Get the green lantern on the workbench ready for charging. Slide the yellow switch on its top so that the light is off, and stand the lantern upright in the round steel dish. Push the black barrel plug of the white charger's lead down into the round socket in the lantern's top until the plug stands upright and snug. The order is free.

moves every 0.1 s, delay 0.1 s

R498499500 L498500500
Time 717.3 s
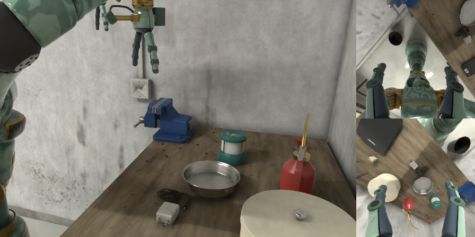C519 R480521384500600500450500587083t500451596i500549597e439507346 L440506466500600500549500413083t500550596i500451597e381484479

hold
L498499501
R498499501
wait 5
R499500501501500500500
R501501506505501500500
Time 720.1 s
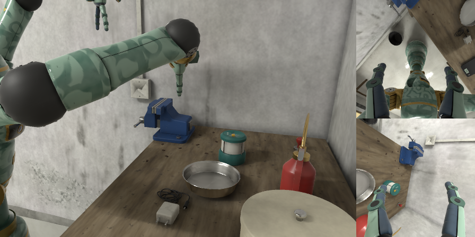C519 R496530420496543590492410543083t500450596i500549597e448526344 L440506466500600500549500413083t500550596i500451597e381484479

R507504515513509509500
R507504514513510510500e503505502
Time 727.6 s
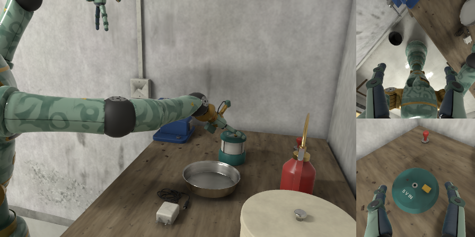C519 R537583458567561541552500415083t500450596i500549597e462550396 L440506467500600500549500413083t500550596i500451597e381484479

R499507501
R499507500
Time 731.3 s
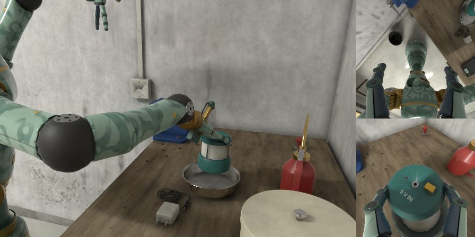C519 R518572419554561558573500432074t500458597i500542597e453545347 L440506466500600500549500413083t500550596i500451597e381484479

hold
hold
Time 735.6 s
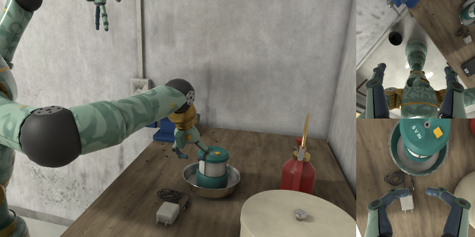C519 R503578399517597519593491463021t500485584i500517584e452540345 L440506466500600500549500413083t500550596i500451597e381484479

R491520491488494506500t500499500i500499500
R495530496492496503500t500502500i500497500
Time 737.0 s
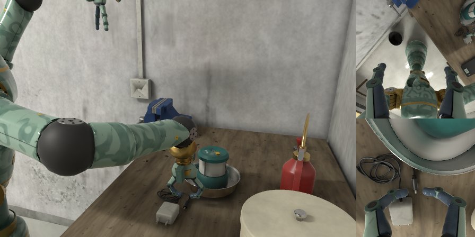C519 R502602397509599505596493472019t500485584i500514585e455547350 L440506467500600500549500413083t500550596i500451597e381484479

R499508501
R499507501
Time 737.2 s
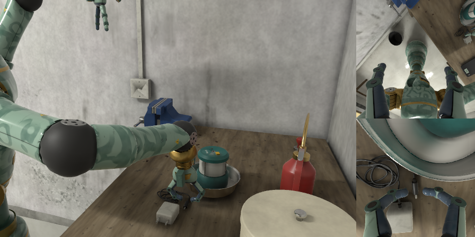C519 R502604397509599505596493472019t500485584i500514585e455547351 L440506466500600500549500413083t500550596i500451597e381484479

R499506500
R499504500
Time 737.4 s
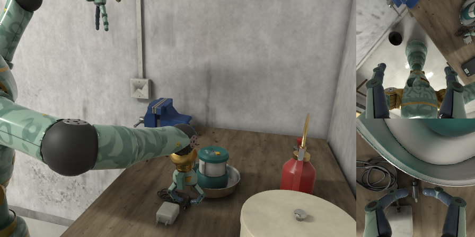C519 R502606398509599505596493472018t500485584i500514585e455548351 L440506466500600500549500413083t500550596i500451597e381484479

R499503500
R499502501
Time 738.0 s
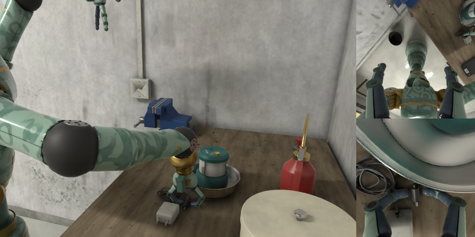C519 R502607398509600505596493472018t500486583i500514585e455548351 L440506466500600500549500413083t500550596i500451597e382484479

hold
hold
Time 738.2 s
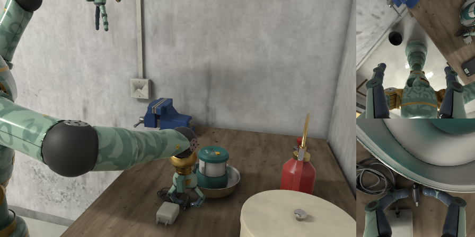C519 R502607398509600505596493472018t500486583i500514585e455548351 L440506467500600500549500413083t500550596i500451597e382485479

R499501500t500504502i500495500
Rt500504501
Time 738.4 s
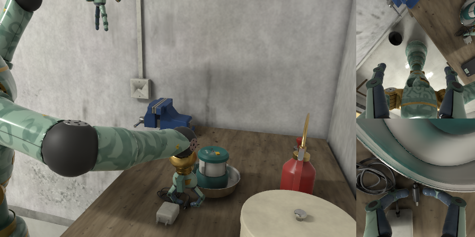C519 R502606398508600505596493472017t500486583i500514585e455548351 L440506467500600500549500413083t500550596i500451597e382485479

Ri500495500
Rt500503501i500495500
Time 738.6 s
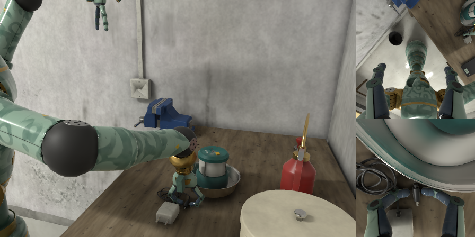C519 R502606398509600505596493472011t500489584i500511585e455548351 L440506467500600500549500413083t500550596i500451597e382485479

Ri500495500
Rt500502501i500495500
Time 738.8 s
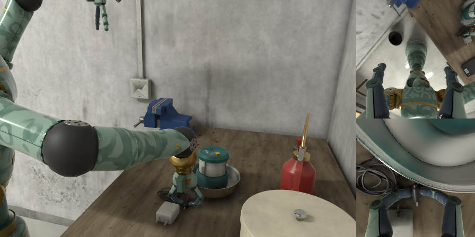C519 R502607398509600505596493472008t500490583i500509585e455548351 L440506467500600500549500413083t500550596i500451597e382485479

Rt500499500i500498499
Rt500502499i500494497
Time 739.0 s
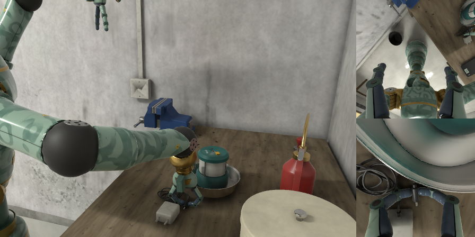C519 R502606398509599505596493472006t500491584i500508585e455548351 L440506467500600500549500413083t500550596i500451597e382485479

Rt500505497i500491494
Rt500505498i500491495
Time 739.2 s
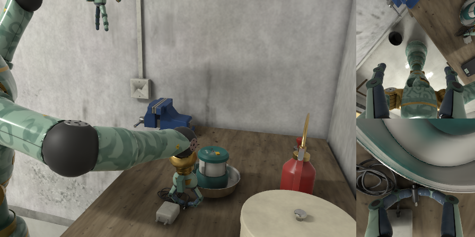C519 R502607398509599505596493472006t500490583i500507584e455548351 L440506467500600500549500413083t500550596i500451597e382485479

hold
hold
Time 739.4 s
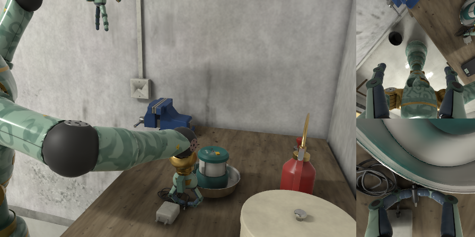C519 R502607398509599505596493472005t500491582i500506584e455548351 L440506466500600500549500413083t500550596i500451597e381484479

hold
hold
R499493500t500506498i500490494 L504509497499504495500
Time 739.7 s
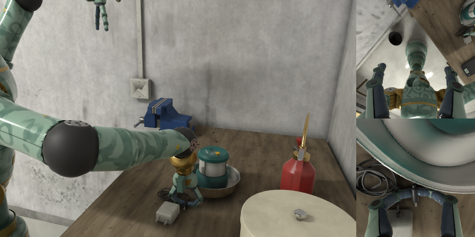C519 R502607398509599505596493472005t500491582i500506584e455548351 L440506466500600500549500413083t500550596i500451597e381484479

R498486500501501499500t500506497i500489493 L511518494499508491500
R497482499503502498500t500507497 L513522493499510489500e504508516
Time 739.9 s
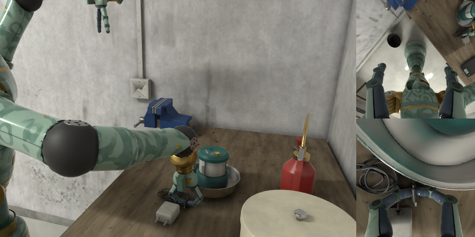C519 R502604398509599506595493471004t500491583i500506584e455547350 L443510465506600499544496410083t500550596i500451597e381485481

R496480497505504497500i500489493 L514523492498511488500e504509518
R495477495509507495500 L515524492498512488500
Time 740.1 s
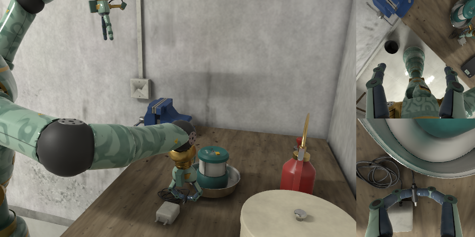C519 R501600397511599509594492468004t500491583i500506584e453546348 L447515463515599497536492407083t500550596i500451597e381487485

R494473493512509493500 L515525492499512488500
R493472492514510492500 L515525492498512487500
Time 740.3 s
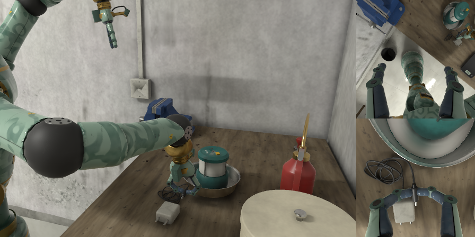C519 R501594395517597517592491461004t500491583i500506584e450545342 L450520462524597495526489404083t500550596i500451597e382488487

R493472492514510492500 L516525492498512487500
R493472493514510492500 L516524493498511488500
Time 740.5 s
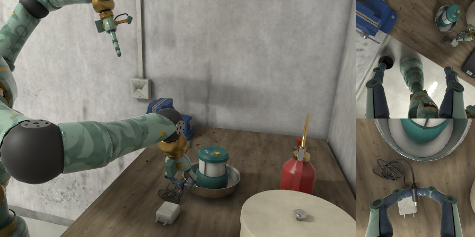C519 R500588394524593526588490453004t500491584i500506584e445544337 L454526460532594491516485402083t500550596i500451597e383491490

R494472494514509492500 L516524492499511488500
R496474496514508491500 L516525492499512487500
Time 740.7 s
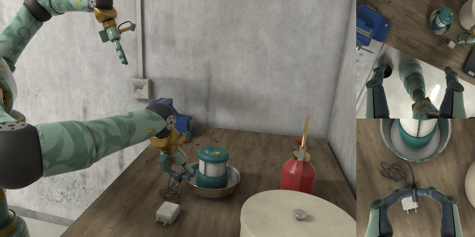C519 R499582392532589534584490446004t500491584i500506584e441543332 L459531458540591487506484402083t500550596i500451597e385493492

R500478500514507490500 L515525492498512487500e510512507
R505483507514505490500 L515525493498511488500e511512505
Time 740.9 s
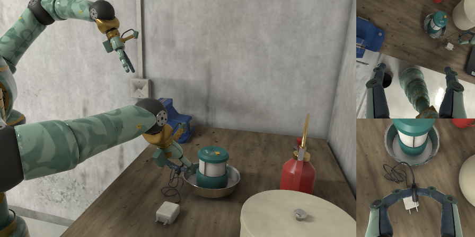C519 R499578392538584539581491441004t500491584i500506584e438543331 L462536456545588484498483402083t500550596i500451597e386494493

R509488511515503489500 L516525493498511488500e513514505
R511490513515502488500 L516525492498512488500
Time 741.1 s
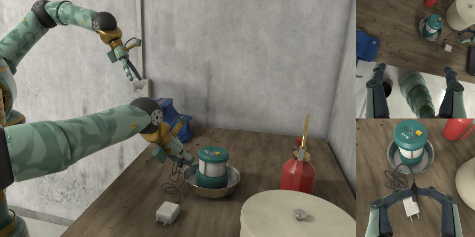C519 R501575395547573549577492437004t500491584i500506584e436543329 L467543454553582477486482403083t500550596i500451597e389498495

R511490514514502488500 L516525492499512488500
R512490515514502488500 L516524493499511487500
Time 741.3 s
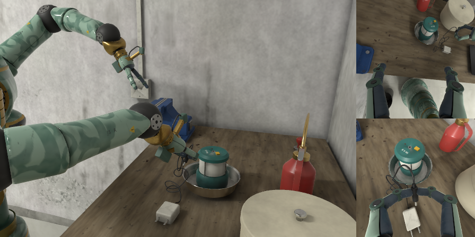C519 R504572398554563556576492435004t500491584i500506584e436543329 L471548452557577471475483405083t500550596i500451597e392502496

R512491515515502488500 L516524493498511487500
R512491515515502488500 L516525492498512488500
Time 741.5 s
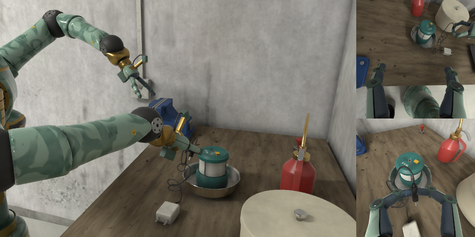C519 R507570401560551561574493433004t500491584i500506584e437543330 L475553451562570465466485407083t500550596i500451597e395506497

R512492515515502488500 L516525492498512488500
R512493516515499489500 L516525492498511488500
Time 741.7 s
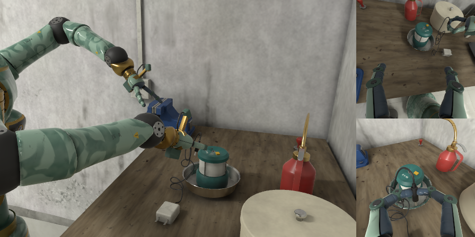C519 R510568405565538565572494431004t500491584i500506584e439544331 L479559449564564459456487411083t500550596i500451597e399512498

R511495518514495490500 L516525492499511487500
R510499518514492491500 L517525491499512487500
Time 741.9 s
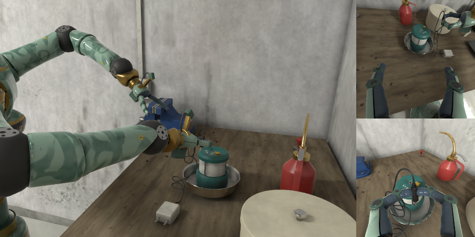C519 R513567409565526571575496433004t500491584i500506584e441546333 L483565447567558453447492415083t500550596i500451597e403519499

R509502518514490491500e513521515 L518526490498511488500
R509503518513490492500e515523518 L519526488498509490500
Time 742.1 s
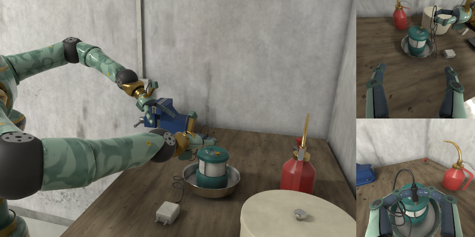C519 R515567413561514578579499439004t500491584i500506584e444550336 L487570445567551446440496420083t500550596i500451597e406531500

R508503517512490493500e514521519 L520525485499507492500
R507502514511491493500e512519519 L520523483500504495500
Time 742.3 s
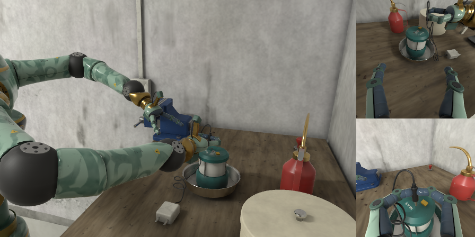C519 R517568417555503584584500445004t500491584i500506584e447554340 L492576441567547442435499424083t500550596i500451597e409543497

R505504511509493494500e511514518 L519521482500502498500
R502507507506496496500 L516516483
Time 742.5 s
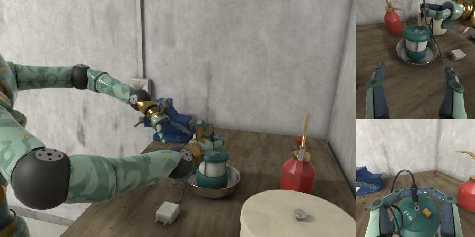C519 R519569419550495587587500450004t500491584i500506584e449557343 L497581438567546441434500425083t500550596i500451597e413550491

R500509504 L513512486
R499506501 L506506492
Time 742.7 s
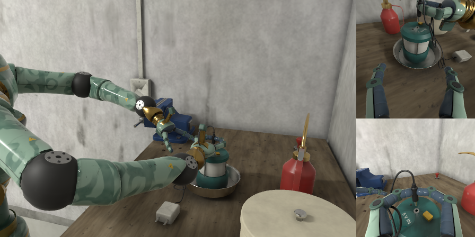C519 R519571420549492587587500451004t500491584i500506584e449559345 L501584434567546441434500425083t500550596i500451597e415554486

L500501497
R498500501 L498499500
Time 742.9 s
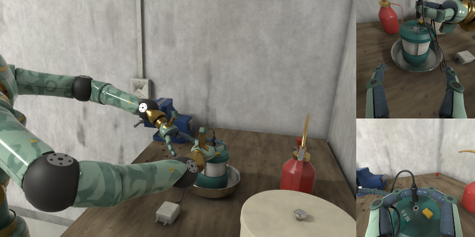C519 R520572420549492587587500451004t500491584i500506584e449559345 L501585434567546441434500425083t500550596i500451597e415555485

hold
hold
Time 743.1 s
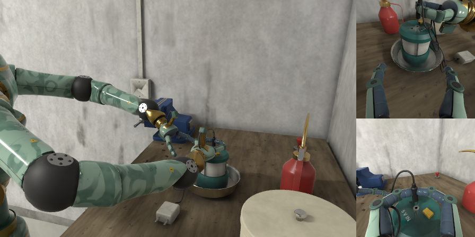C519 R519572420549492587587500451004t500491584i500506584e449559345 L501585434567546441434500425083t500550596i500451597e415555485

hold
R498499500t500508495i500487491
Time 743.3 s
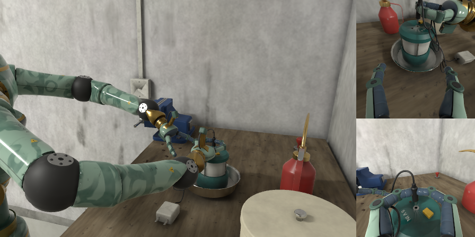C519 R520572420549492587587500451004t500491584i500506584e449559345 L501585434567546441434500425083t500550596i500451597e415555485

R498500500i500486490
R498501500t500509494
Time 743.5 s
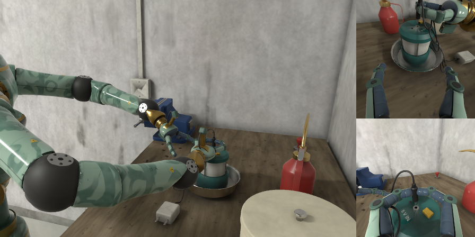C519 R520572420549492587587500451003t500491584i500506584e449560345 L501585434567546441434500425083t500550596i500451597e415555485

R498501501
R498502501
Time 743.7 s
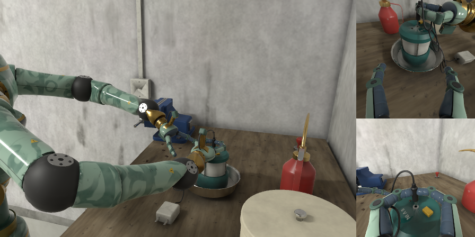C519 R520573420549492587587500451003t500492584i500506585e449560345 L501585434567546441434500425083t500550596i500451597e415555485

R498502500
R498503500
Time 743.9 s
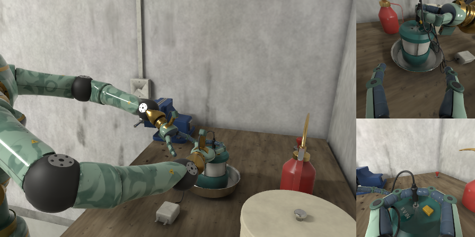C519 R519574420549492587587500451003t500492584i500506585e449560345 L501585434567546441434500425083t500550596i500451597e415555485

R498504501
R499504501
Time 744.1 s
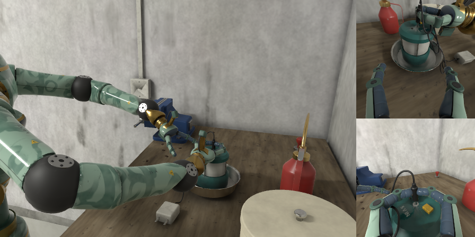C519 R519574420549492587587500451003t500492584i500506585e449561346 L501585434567546441434500425083t500550596i500451597e415555485

R499505501
R498506501
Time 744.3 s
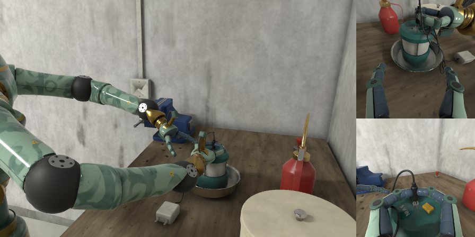C519 R520575420549492587587500451003t500492584i500506585e449561346 L501585434567546441434500425083t500550596i500451597e415555484

R498506500
R499506500
